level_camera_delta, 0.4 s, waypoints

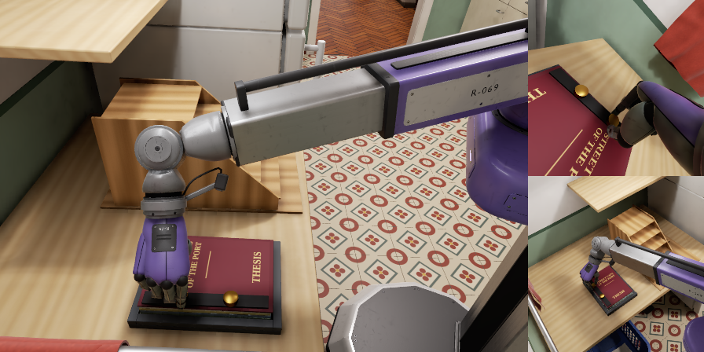R -109 519 351, 0 100 0, 11 0 -99, 1, tips 12 31 122, 16 61 122, 7 32 70, -8 28 64, -17 31 56. Base. Camera 576, 3 62 79, 100 -4 0

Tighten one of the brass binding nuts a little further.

R499499500500522500499t511535482i506467486m500500500r500500498l500500501 B501500500
